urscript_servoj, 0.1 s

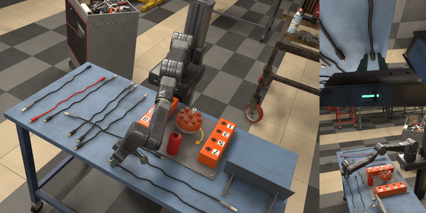R joints -17 87 12 -20 87 -72, 825 86 19, 0 -36 -93, 100 1 0, 28. Torso joints 500. Base. Camera 1569 529 1028, -73 -29 -62, -46 88 14
servoj([-0.2922, 1.5159, 0.2130, -0.3548, 1.5256, -1.2485])
rq_move(191)
set_torso([0.500])
set_base([0.000, 0.000, 0.0000])

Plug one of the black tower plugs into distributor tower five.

servoj([-0.2925, 1.5239, 0.2098, -0.3548, 1.5196, -1.2460])
